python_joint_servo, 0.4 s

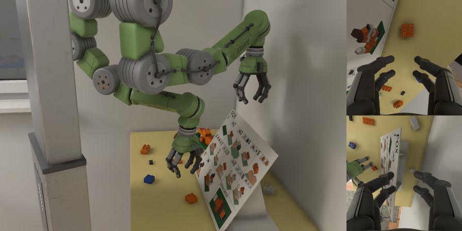R joints -11 2 74 41 109 160 134, 539 -113 340, 0 -1 -100, 97 -24 0, 42, tips 18 -29 147, 18 29 146, -18 28 146, -18 -28 147. L joints -53 -26 64 48 32 -112 90, 298 -53 90, -1 13 -99, -100 -2 0, 42, tips 19 29 147, 18 -29 147, -18 -29 147, -18 28 146. Torso joints 824. Base. Camera -250 -929 654, 47 82 -33, 87 -50 1
right.servo_j([-0.189, 0.027, 1.298, 0.716, 1.897, 2.791, 2.334])
right.gripper.move(0.042)
right.move_thumb(0.018, -0.029, 0.147)
right.move_index(0.018, 0.029, 0.146)
right.move_middle(-0.018, 0.028, 0.146)
right.move_ring(-0.018, -0.028, 0.147)
left.servo_j([-0.917, -0.461, 1.122, 0.830, 0.558, -1.952, 1.574])
left.gripper.move(0.042)
left.move_thumb(0.019, 0.029, 0.147)
left.move_index(0.018, -0.029, 0.147)
left.move_middle(-0.018, -0.029, 0.147)
left.move_ring(-0.018, 0.028, 0.146)
torso.move(0.824)
base.move(0.000, 0.000, 0.000)

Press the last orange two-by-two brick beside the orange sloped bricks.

right.servo_j([-0.190, 0.025, 1.329, 0.685, 1.900, 2.788, 2.337])
right.move_index(0.018, 0.029, 0.147)
right.move_middle(-0.018, 0.028, 0.147)
right.move_ring(-0.018, -0.029, 0.147)
left.servo_j([-1.018, -0.212, 0.953, 0.657, 0.516, -1.844, 1.688])
torso.move(0.819)
